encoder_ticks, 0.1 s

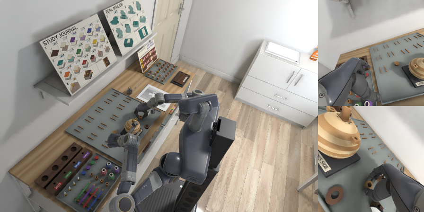R joints 91 75 -96 121 60 -58 24, 413 -294 27, 0 0 -100, 98 19 0, 20, tips 16 28 124, 24 63 126, 7 64 125, -10 40 59, -21 40 53. L joints 57 98 -69 124 79 -74 78, 422 100 197, 0 -34 -94, -100 1 0, 59, tips 15 3 124, 15 -97 126, 6 -44 74, -10 -41 66, -21 -40 59. Torso joints 472. Base. Camera 106 822 1321, 12 -70 -70, -94 -31 15
3082,2900,950,3427,2729,1389,2317,20,16,28,124,24,63,126,7,64,125,-10,40,59,-21,40,53,2694,3160,1269,3457,2948,1208,2934,59,15,3,124,15,-97,126,6,-44,74,-10,-41,66,-21,-40,59,472,0,0,2048

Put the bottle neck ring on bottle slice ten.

3052,2941,1003,3451,2768,1353,2359,4,16,38,122,23,59,124,6,58,123,-10,41,57,-21,40,53,2695,3158,1265,3458,2945,1210,2934,59,15,4,125,15,-97,126,6,-44,74,-10,-40,65,-21,-40,59,474,0,0,2048
